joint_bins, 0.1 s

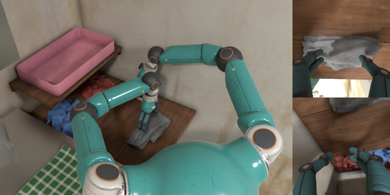R joints 121 39 -107 71 -68 50 109, 648 -27 942, 29 23 -93, -54 84 4, 40, tips 0 -29 146, 12 28 147, -12 28 147. L joints 96 27 -68 83 -99 93 25, 486 -26 875, -1 1 -100, 65 -76 -1, 90, tips 0 54 146, 12 -53 147, -12 -53 147. Torso joints 442. Base. Camera -352 259 1848, 70 -22 -68, -29 -96 2

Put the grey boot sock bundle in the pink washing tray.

128 128 128 128 128 128 128 81 128 128 128 128 128 128 128 128 128 125 128 126 129 125 124 127 182 128 128 128 128 128 128 128 128 128 128 128 128 128
